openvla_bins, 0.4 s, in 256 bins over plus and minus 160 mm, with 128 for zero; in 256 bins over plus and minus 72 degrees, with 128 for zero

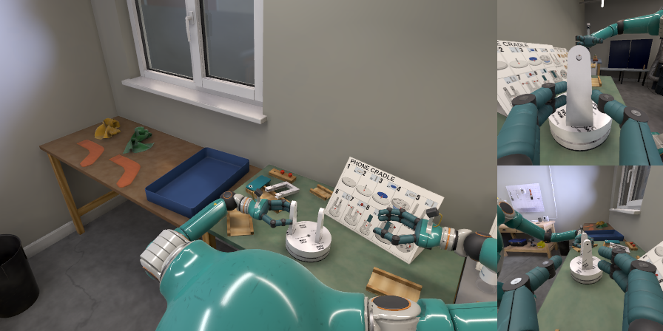R 377 164 952, -87 -17 47, 49 -47 73, 53, tips 0 -36 145, 12 35 147, -12 34 147. L 141 175 1139, 91 19 -38, -42 54 -73, 31, tips 0 23 145, 12 -25 146, -12 -25 146. Base. Camera 855, -2 -85 -52

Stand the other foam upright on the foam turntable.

128 128 128 128 128 128 108 128 128 128 128 128 128 128 128 128 128 130 130 128 129 127 33 128 128 128 128 128 128 128 128 128 128 128 128
